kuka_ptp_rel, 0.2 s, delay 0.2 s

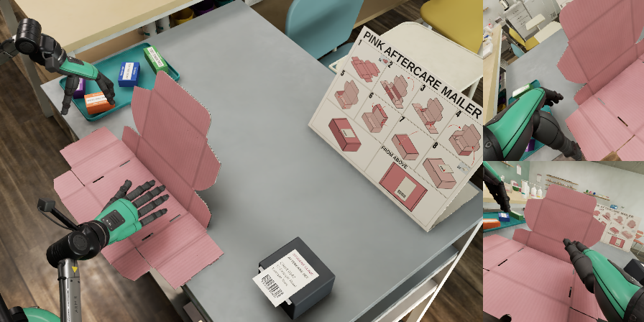R joints 39 59 -53 136 19 -56 77, 457 -74 890, 21 40 -89, 96 6 26, 29, tips 56 104 74, 27 144 97, 4 153 102, -17 145 97, -40 122 85. L joints 49 43 -22 106 56 -94 28, 537 228 953, -19 -16 -97, -98 11 17, 96, tips 15 12 123, 21 -106 124, 4 -106 126, -13 -106 122, -28 -104 102. Torso joints 228. Base. Camera 280 -756 1895, 37 51 -78, 80 -60 0

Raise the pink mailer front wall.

R: PTP_REL {A1 -0.15, A2 0.26, A3 0.09, A4 0.41, A5 -0.18, A6 -0.05, A7 0.22}
R: GRIP(29.0)
L: PTP_REL {A1 -0.16, A2 0.17, A3 0.16, A4 0.52, A5 0.07, A6 -0.13, A7 0.23}
SET_base({forward -9.5, left 0.4, turn_left 0.05})
